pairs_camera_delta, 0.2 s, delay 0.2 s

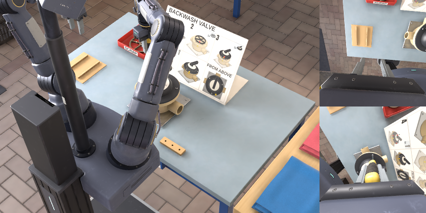R -42 -239 1992, 5 69 73, 82 -45 37, 29. L -345 -325 2020, 5 68 73, 76 45 -47, 46. Base. Camera 1540, -5 -68 -73

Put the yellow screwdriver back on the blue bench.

R: position x=+1 y=-12 z=-15 rotation rx=+0.7 ry=+1.2 rz=+2.4 grip=-29 | L: position x=+0 y=+0 z=+0 | base forward=+0 left=+0 turn_left=+0.0
